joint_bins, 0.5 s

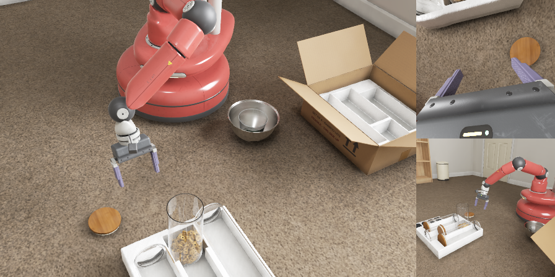R joints -41 72 -51 96 -83 -55 75, 634 117 143, 22 26 -94, 74 -67 -1, 110. Torso joints 27. Camera 1457 553 1138, -71 -19 -67, -28 96 3

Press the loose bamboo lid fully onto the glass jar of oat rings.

169 160 125 60 125 136 188 254 127
